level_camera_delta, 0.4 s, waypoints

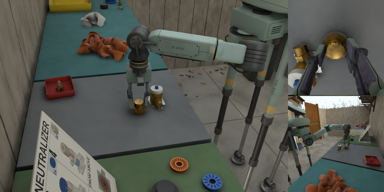R -11 588 857, 0 100 0, -100 0 -9, 41. Base. Camera 1484, 1 55 83, 100 -2 0

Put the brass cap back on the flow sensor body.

R500500500500500500459 B500500500
